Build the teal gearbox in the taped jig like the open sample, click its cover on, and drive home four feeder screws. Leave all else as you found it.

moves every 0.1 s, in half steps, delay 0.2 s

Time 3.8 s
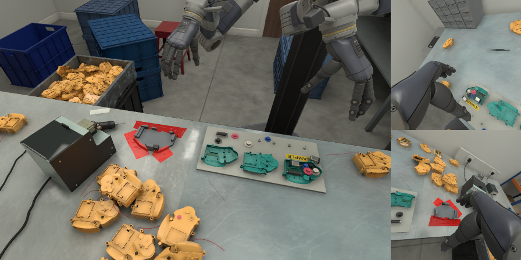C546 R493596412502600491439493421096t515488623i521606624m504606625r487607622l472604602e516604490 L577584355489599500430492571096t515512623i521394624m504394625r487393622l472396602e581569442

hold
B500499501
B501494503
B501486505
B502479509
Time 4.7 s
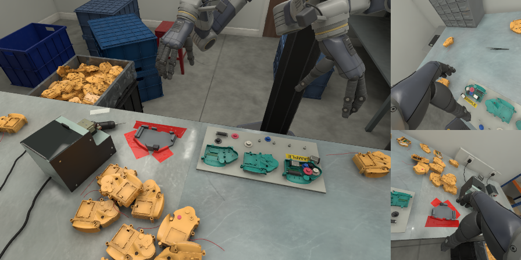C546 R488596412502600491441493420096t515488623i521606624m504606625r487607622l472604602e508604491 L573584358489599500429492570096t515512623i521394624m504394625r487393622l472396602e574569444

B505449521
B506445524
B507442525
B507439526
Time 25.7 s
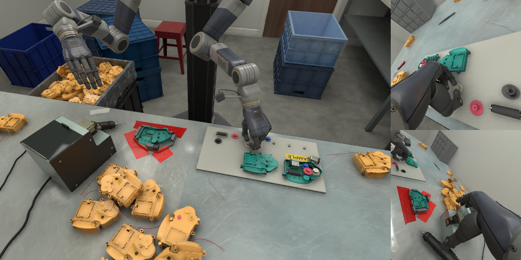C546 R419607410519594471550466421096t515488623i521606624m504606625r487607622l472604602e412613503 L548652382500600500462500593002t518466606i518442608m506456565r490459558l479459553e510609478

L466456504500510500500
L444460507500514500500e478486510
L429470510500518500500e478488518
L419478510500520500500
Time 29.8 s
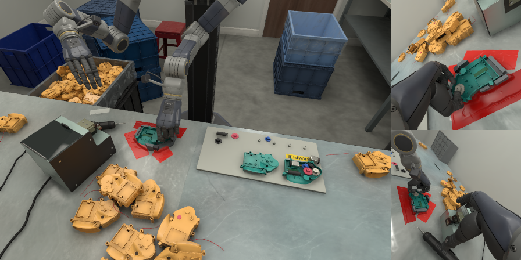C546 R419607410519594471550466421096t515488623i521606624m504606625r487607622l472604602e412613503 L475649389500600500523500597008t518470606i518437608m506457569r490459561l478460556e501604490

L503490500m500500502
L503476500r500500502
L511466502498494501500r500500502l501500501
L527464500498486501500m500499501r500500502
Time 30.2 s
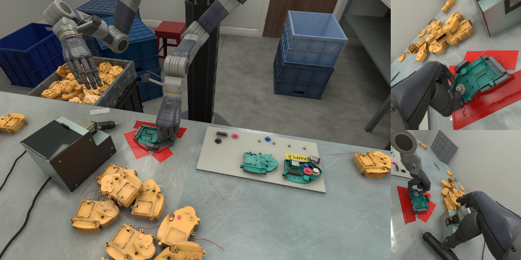C546 R419607410519594471550466421096t515488623i521606624m504606625r487607622l472604602e412613503 L475648389500600500523500597008t518470606i518437608m506457573r490459563l478460558e501603490

L543470499500478500500l500501501
L554482497500472500500r500500501l500501501e491492501
L558492496500468500500
L561496496500466500500
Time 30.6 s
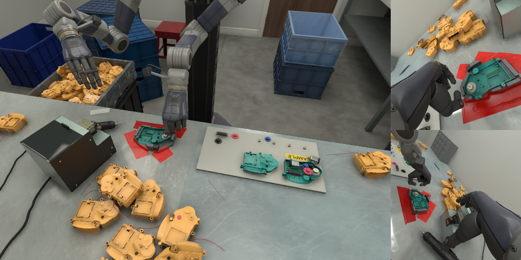C546 R419607410519594471550466421096t515488623i521606624m504606625r487607622l472604602e412613503 L482641389500600500511501599008t518470606i518436608m506456574r490459565l478460559e500602491

L564498497500466500500
L565500499500466500500
L565500499500466500500
L564500497500466500500e493494490
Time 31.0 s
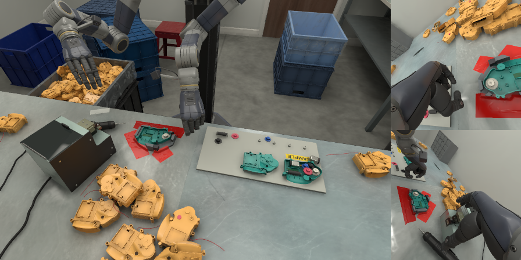C546 R419607410519594471550466421096t515488623i521606624m504606625r487607622l472604602e412613503 L495641388499600500485500599008t518470606i518436608m506456574r490459566l478461559e499602491

L563500495500466500500
L563500495500466500500
L561504496500468500500
L555510498500470500500
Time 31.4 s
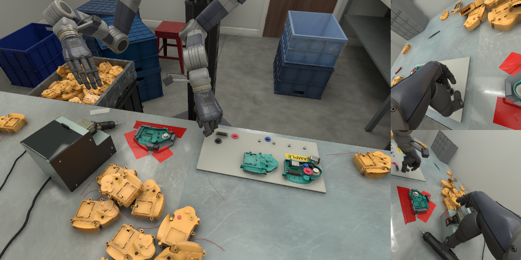C546 R419607410519594471550466421096t515488623i521606624m504606625r487607622l472604602e412613502 L509641387499600499460500591008t518470606i518436608m506456574r490459566l478461559e499602490

L545520498500476500500
L533528499499484498500
L520530501499490498500
L508526501
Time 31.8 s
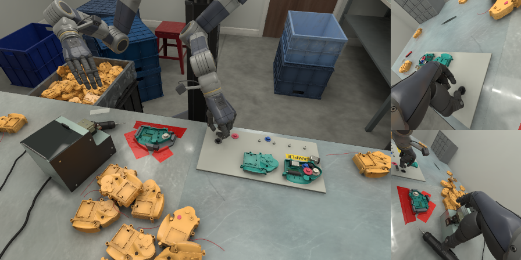C546 R419607410519594471550466421096t515488623i521606624m504606625r487607622l472604602e412613502 L520644386499600499442500581008t518470606i518436608m506456574r490459566l478461559e499602486

L504516502500498500500
Le495494496
hold
hold
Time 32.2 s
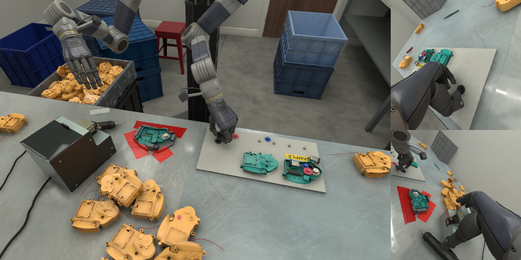C546 R419607410519594471550466421096t515488623i521606624m504606625r487607622l472604602e412613502 L522649386500600499439501579008t518470606i518436608m506456574r490459566l478461559e501604486

hold
L500506500t500501500i500499500
L500514500
L503514500
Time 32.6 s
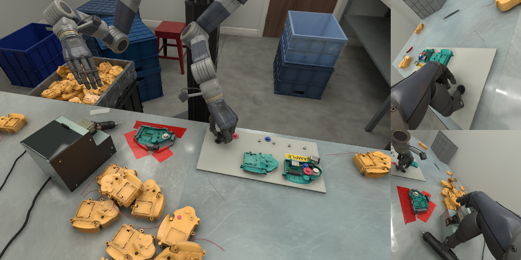C546 R419607410519594471550466421096t515488623i521606624m504606625r487607622l472604602e412613503 L522649386500600499439501579008t518470606i518436608m506456574r490459566l478461559e500603486

L503512500
hold
hold
hold
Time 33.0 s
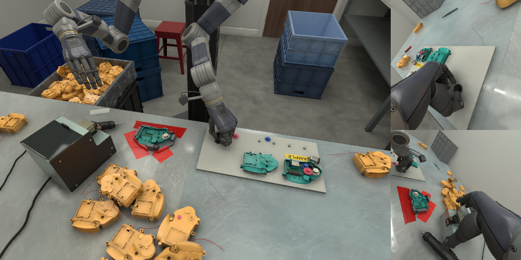C546 R419607410519594471550466421096t515488623i521606624m504606625r487607622l472604602e412613503 L522652386500600499439501579010t518471606i518436608m506456574r490459566l478461559e501604486

Lt500495500i501505500
hold
Li501505500
Lt500498500i500506500
Li500505500
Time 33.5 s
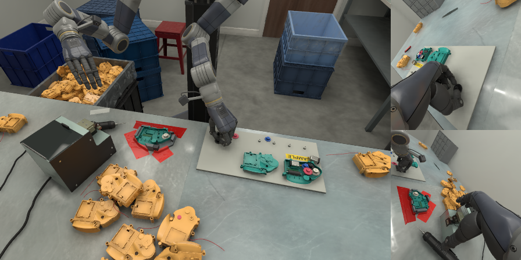C546 R419607410519594471550466421096t515488623i521606624m504606625r487607622l472604602e412613503 L522652386500600499439501579004t518467606i519440608m506456574r490459566l478461559e501604486

hold
L501500502t500500499i500502498
Lt501498498i501503497m500500497r500500497l501500497
hold
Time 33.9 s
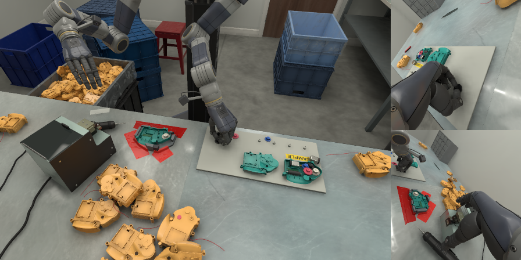C546 R419607410519594471550466421096t515488623i521606624m504606625r487607622l472604602e412613503 L522652386500600499439501579001t518466607i518443609m506456574r490459566l478461559e501604486

Lt500496498i501504498m500500497r500500497
Lm500500497r500500497l501500498
Lm500500497l501499498
Lm500500497r500500497l500499498
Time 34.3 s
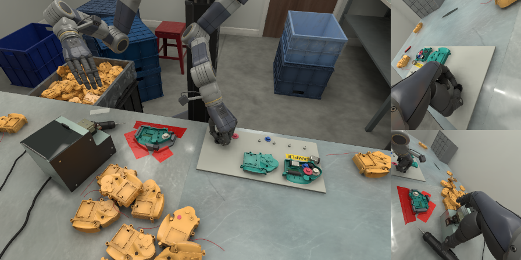C546 R419607410519594471550466421096t515488623i521606624m504606625r487607622l472604602e412613503 L521652386500600499439501579001t518466606i519443608m506456571r490460562l479461557e501604486

Lm500500497r500499497l500500498
Lm500500497l500500498
hold
Lm500500497r500499498l500499499
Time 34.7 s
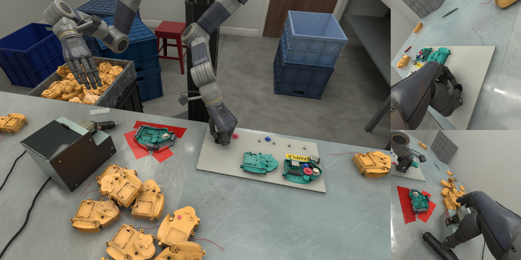C546 R419607410519594471550466421096t515488623i521606624m504606625r487607622l472604602e412613503 L521652386500600499439501579001t518466606i519443608m506456567r490459559l479460554e501604486

hold
hold
L501484502
L497466502500502500500
L479454505500510500500
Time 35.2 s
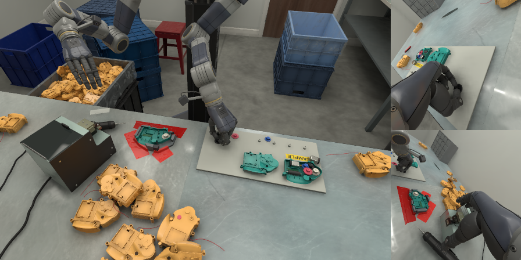C546 R419607410519594471550466421096t515488623i521606624m504606625r487607622l472604602e412613503 L521652386500600499439501579001t518466606i519443608m506456564r490458557l478459552e501604486

L457450508500518500500
L438460512501524502500
L424474514500530500500e488488521
L415488518500534500500
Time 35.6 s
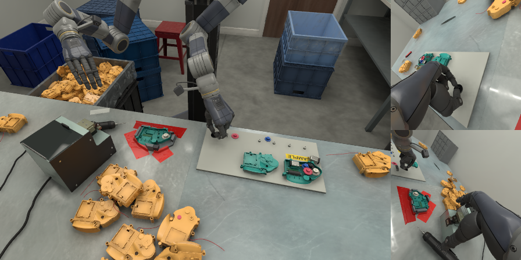C546 R419607410519594471550466421096t515488623i521606624m504606625r487607622l472604602e412613503 L516643387500600499445501583001t518466606i519444608m506456563r490458557l478459552e499602488

L409496517500536500500
L409498517500536500500
L412500518501536502500
L418504516501532502500e493492507
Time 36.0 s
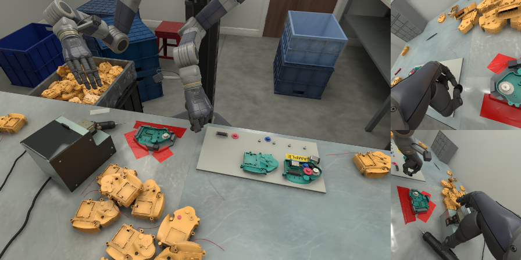C546 R419607410519594471550466421096t515488623i521606624m504606625r487607622l472604602e412613503 L497640390500600499467501594001t518466606i519444608m506456563r490458557l478459552e498600493

L427510514500528500500e493492505
L442516511500524500500
L459522507500518500500
L479522505
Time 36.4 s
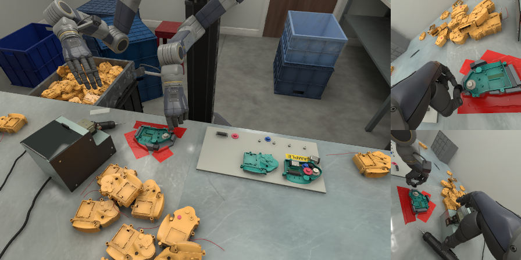C546 R419607410519594471550466421096t515488623i521606624m504606625r487607622l472604602e412613503 L479641393500600500492500600001t518466606i519444608m506456563r490458557l478459552e497599495

L492518503500504503500
L501510502
hold
hold
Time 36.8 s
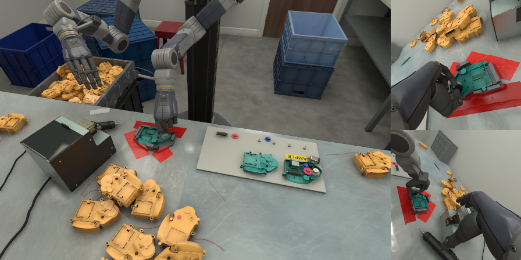C546 R419607410519594471550466421096t515488623i521606624m504606625r487607622l472604602e412613503 L472646394500600500500500600001t518466606i519444608m506456563r490458557l478459552e498600495

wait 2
L503502500
L503504500
L503508500
L502508503
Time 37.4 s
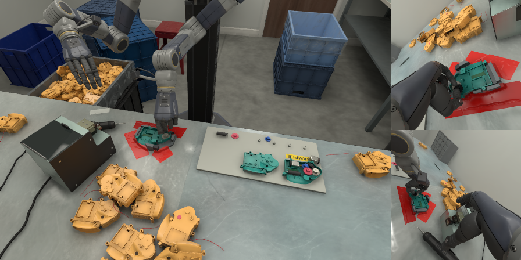C546 R419607410519594471550466421096t515488623i521606624m504606625r487607622l472604602e412613503 L473647394500600500501500600001t518466606i519444608m506456563r490458557l478459552e498601495

L502508503
L501508502
hold
hold
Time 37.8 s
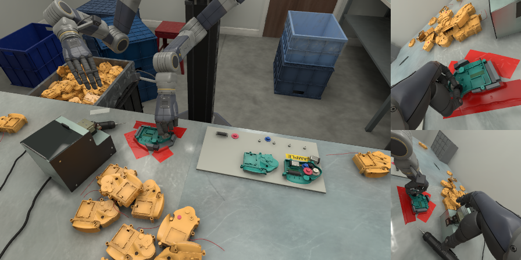C546 R419607410519594471550466421096t515488623i521606624m504606625r487607622l472604602e412613503 L473648394500600500501500600001t518466606i519444608m506456563r490458557l478459552e499602495

hold
Lt500498499i500502499
Lt501500500i500501500
Lt500502500i500498500
Lt500503500i500497500
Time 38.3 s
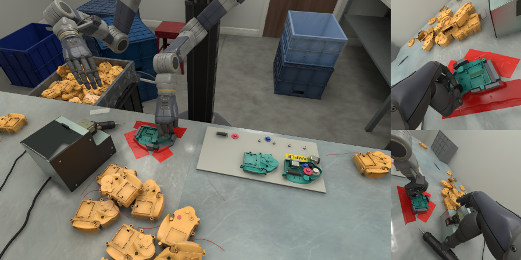C546 R419607410519594471550466421096t515488623i521606624m504606625r487607622l472604602e412613503 L473649394500600500501500600001t518466606i519443608m506456563r490458557l478459552e499602495

Lt500504500i500494500m500500501r500500501l500500501
Lt500501500i499495500m500501505r500502503l501502502
Li499497500m500501507r500501506l501503503
Lm500501507r500501505l501502503
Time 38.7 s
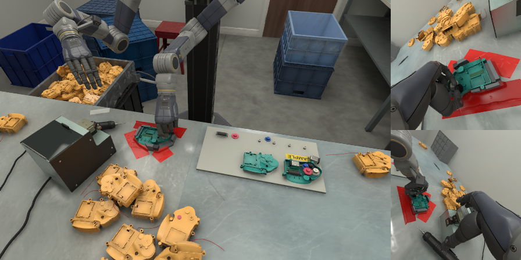C546 R419607410519594471550466421096t515488623i521606624m504606625r487607622l472604602e412613503 L473649394500600500501500600005t518469606i519440608m506456564r490458557l478459552e499602495

Lm500499505r500501503l500499504
Lm500499504r500500502l500499504
L503492500r500500502
L503476500r500500502
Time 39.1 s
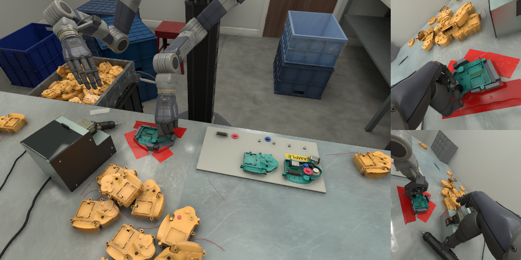C546 R419607410519594471550466421096t515488623i521606624m504606625r487607622l472604602e412613503 L473649394500600500501500600006t518468606i518437608m506457572r490460563l479462557e499602495

L516464501r500500502
L539464500500504500500e497496502
L562474498500508500500e504506502
L575482496500510500500e513514498
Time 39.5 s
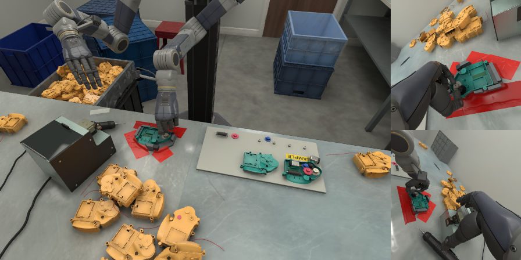C546 R419607410519594471550466421096t515488623i521606624m504606625r487607622l472604602e412613503 L474645394500600500501500600007t518468606i518437608m506456574r490460565l479461559e498601495

L584488495500510500500
L590492496500510500500
L591494495500510500500
L594496495500510500500
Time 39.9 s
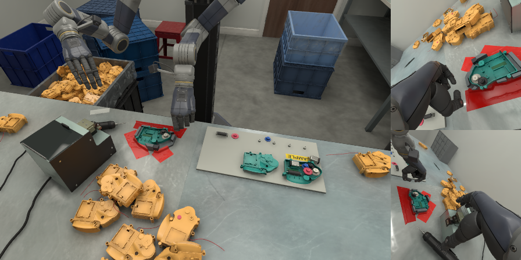C546 R419607410519594471550466421096t515488623i521606624m504606625r487607622l472604602e412613502 L489640393500600500507500600007t518468606i518437608m506456574r490460566l479461559e501604495

L597498496500512500500e525520473
L601500495500512500500
L601500495500512500500
L601500495500512500500
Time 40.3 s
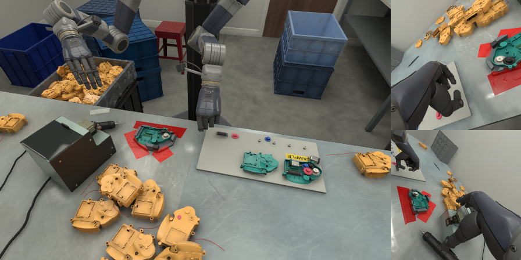C546 R419607410519594471550466421096t515488623i521606624m504606625r487607622l472604602e412613503 L510640392500600500516500599007t518468606i518437608m506456574r490460566l479461559e508609491

L601500495500512500500e524508451
L601502495500512500500
L600504493500512500500
L599508494500512500500
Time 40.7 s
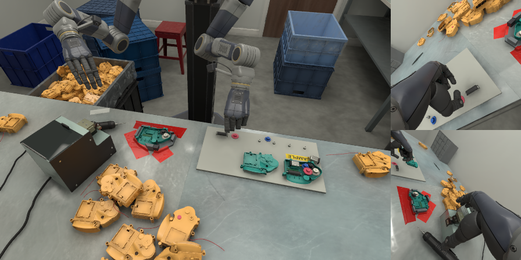C546 R419607410519594471550466421096t515488623i521606624m504606625r487607622l472604602e412613502 L532640390500600500525500597007t518468606i518437608m506456574r490460566l479461559e515613482

L594510495500510500500e529496441
L584514498500510500500e525494446
L567520497500508500500
L549526497500506500500
